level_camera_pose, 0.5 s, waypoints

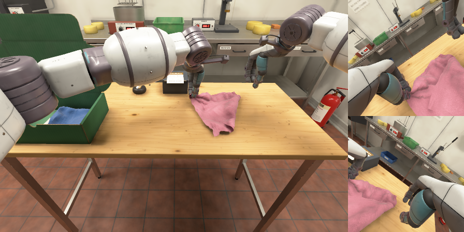R 324 308 643, -1 100 0, -8 0 100, 30, tips 21 33 153, 30 83 155, 6 83 154. L 88 362 646, 0 100 0, -6 0 -100, 0, tips 19 -47 153, 30 -61 155, 6 -61 153. Base. Head 0 37. Camera 414, 0 61 80, 100 0 0
R581577411499600500492500600030t500500500i500500500m500500500 L522591411500600500494500400000t500500500i500500500m500500500 B500500500 E500500

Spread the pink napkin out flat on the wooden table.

R575584422500600501499499600030 Lt506466485i498522489m501509495
